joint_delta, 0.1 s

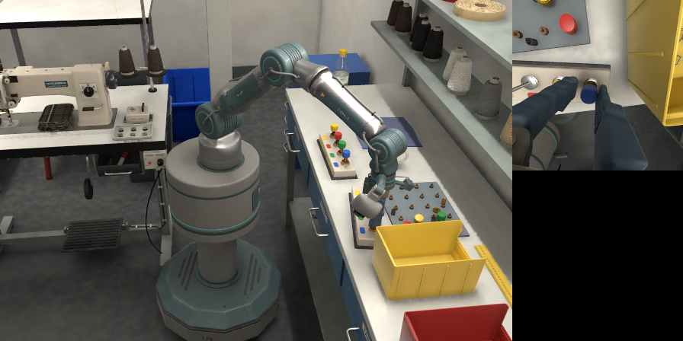R joints 38 41 73 0 67 153, 545 -409 79, 0 0 -100, -20 -98 0, 33. Torso joints 14. Camera 357 -1580 1025, -10 82 -56, 99 12 0

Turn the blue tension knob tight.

R499494511496492623506
